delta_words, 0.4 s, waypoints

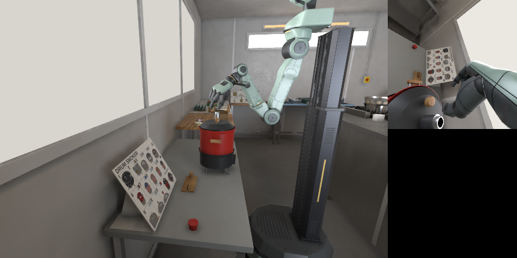R 129 167 1166, -32 93 19, -70 -10 -71, 35, tips 20 19 149, 20 93 150, 8 52 89, -13 48 80. Base. Camera 597, 0 25 97, 100 0 0

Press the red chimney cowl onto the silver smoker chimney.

R left 42 down 32 near 141 tipnear 6 ccw 17 tipleft 5 open 1t500499500i500500500m500500500r500500500 B500500500
